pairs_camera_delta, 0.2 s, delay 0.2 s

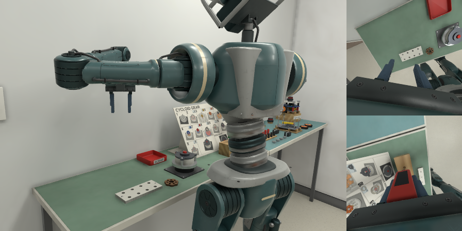R 390 13 1487, -2 98 20, 68 16 -72, 42. L -204 -23 981, -2 98 20, 99 -1 17, 52. Base. Camera 503, 2 -98 -20

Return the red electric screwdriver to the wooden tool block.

R: position x=-1 y=+37 z=+7 rotation rx=-0.1 ry=+0.0 rz=+0.0 grip=-10 | L: position x=+0 y=+0 z=+0 | base forward=+0 left=+0 turn_left=+0.0
